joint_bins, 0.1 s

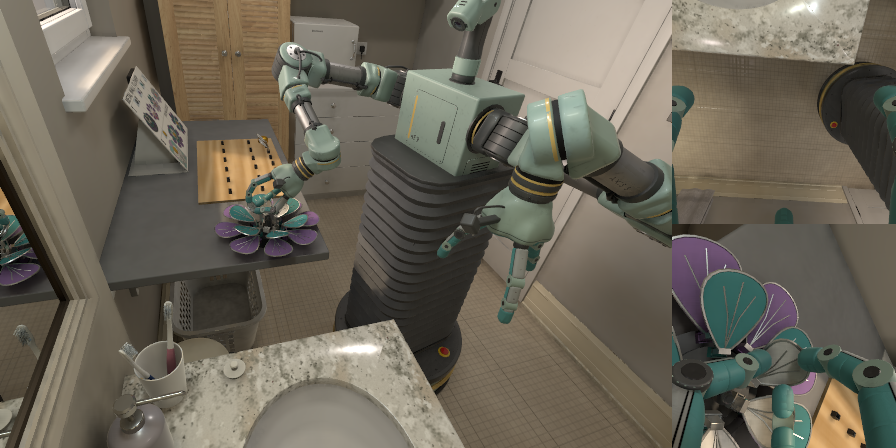R joints 104 12 -125 114 -164 103 -20, 569 -101 106, 70 -27 -66, 2 -92 39, 26, tips 0 -20 146, 19 10 146, -19 10 146. L joints 114 78 -87 104 -141 151 -101, 373 477 275, 0 0 -100, 40 -91 0, 142, tips 0 82 147, 71 -41 147, -71 -41 147. Torso joints 347. Base. Camera 819 707 645, -44 -69 -58, -87 48 9

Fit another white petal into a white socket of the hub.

127 128 127 127 127 127 129 20 128 128 128 128 128 128 128 128 128 128 128 128 128 128 128 128 255 128 128 128 128 128 128 128 128 128 128 128 128 128
